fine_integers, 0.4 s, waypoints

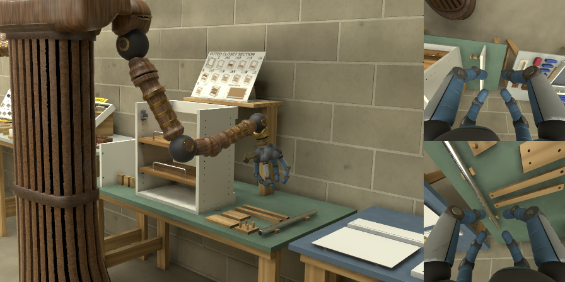R 609 -602 191, 21 -23 -95, 95 28 14, 59, tips 0 -39 179, 40 0 179, 0 40 179, -40 0 179. L 423 552 618, 20 0 -98, -69 71 -14, 50, tips 0 35 178, 35 0 179, 0 -35 178, -35 0 178. Base. Camera -1280 -1633 726, 79 58 -16, 59 -80 2
60850,-60164,19078,17140,22572,-818,5934,0,-3944,17868,3995,11,17881,17,3950,17881,-3983,-46,17858,42273,55178,61826,-11272,27273,-1136,5019,0,3480,17840,3494,-36,17854,-12,-3500,17839,-3453,-25,17843,0,0,0

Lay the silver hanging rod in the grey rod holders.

62207,-61015,11845,22779,19621,376,5980,0,-3944,17873,3968,11,17871,18,3941,17886,-3988,-46,17852,42283,55151,61832,-11272,27270,-1129,5035,0,3473,17839,3521,-30,17865,-17,-3506,17834,-3406,54,17841,4,11,1
